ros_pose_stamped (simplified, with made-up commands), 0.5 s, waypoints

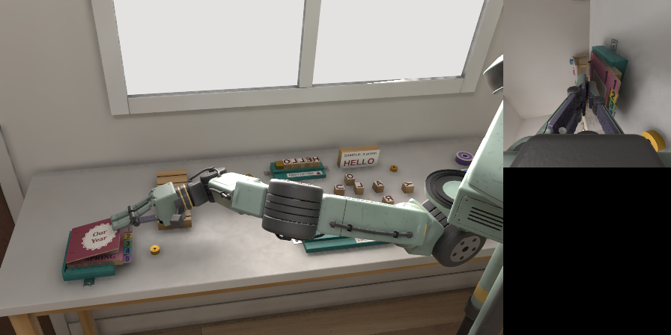R 873 297 73, 57 79 -22, -16 -15 -97, 2. Base. Camera 183 800 815, 44 -68 -58, -83 -56 2
pose: {position: {x: 0.8729, y: 0.2968, z: 0.0726}, orientation: {x: -0.738, y: 0.256, z: -0.179, w: 0.598}}
gripper: {position: 0.0019}
base: {forward: 0.0000, left: 0.0000, turn_left: 0.000}

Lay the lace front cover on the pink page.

pose: {position: {x: 0.8729, y: 0.2968, z: 0.0661}, orientation: {x: -0.738, y: 0.256, z: -0.179, w: 0.598}}
gripper: {position: 0.0000}
base: {forward: 0.0000, left: 0.0001, turn_left: 0.000}
